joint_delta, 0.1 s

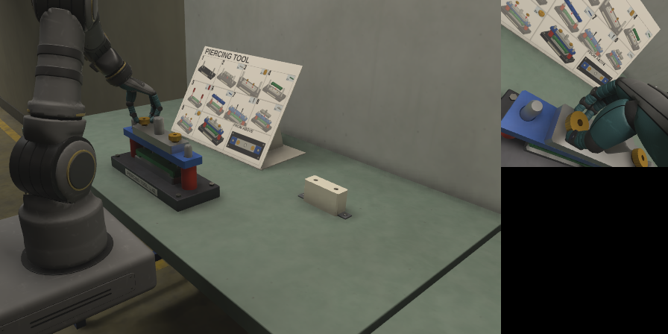R joints -30 15 30 105 -50 61 98, 373 308 149, -1 1 -100, 97 -26 -1, 23, tips 13 23 104, 21 58 105, 5 58 105. Torso joints 544. Base. Camera -134 -708 500, 60 70 -40, 77 -64 2

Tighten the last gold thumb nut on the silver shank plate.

R413640457309541767756485t501513496i498492498m500492498 B500500500
